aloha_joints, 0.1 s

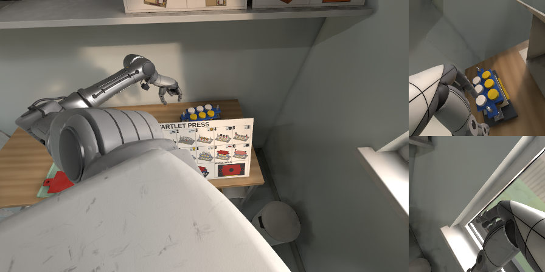R joints 107 49 -56 93 -100 101 -115, 573 -42 678, 0 0 -100, 100 0 0, 104, tips 9 -10 133, 25 112 135, 7 113 135, -11 113 131. L joints -39 56 38 109 82 -61 -26, 301 692 230, 0 0 -100, -99 15 0, 35, tips 13 -16 134, 17 -86 136, 7 -47 80, -11 -43 71. Torso joints 898. Base. Head 58 53. Camera 93 65 789, 32 51 -80, 84 -54 0
[-0.681, 0.976, 0.662, 1.895, 1.433, -1.060, -0.451, 0.33, 0.013, -0.016, 0.134, 0.017, -0.086, 0.136, 0.007, -0.047, 0.080, -0.011, -0.043, 0.071, 1.863, 0.858, -0.986, 1.623, -1.741, 1.755, -2.006, 1.00, 0.009, -0.010, 0.133, 0.025, 0.112, 0.135, 0.007, 0.113, 0.135, -0.011, 0.113, 0.131, 0.898, 0.000, 0.000, 0.000, 1.006, 0.921]

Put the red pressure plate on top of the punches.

[-0.754, 0.915, 0.712, 2.002, 1.312, -1.034, -0.241, 0.33, 0.013, -0.016, 0.134, 0.016, -0.086, 0.136, 0.007, -0.047, 0.080, -0.011, -0.043, 0.070, 1.863, 0.859, -0.986, 1.625, -1.742, 1.755, -2.005, 1.00, 0.009, -0.010, 0.133, 0.025, 0.112, 0.135, 0.007, 0.113, 0.135, -0.011, 0.113, 0.131, 0.898, 0.000, 0.000, -0.001, 1.006, 0.921]
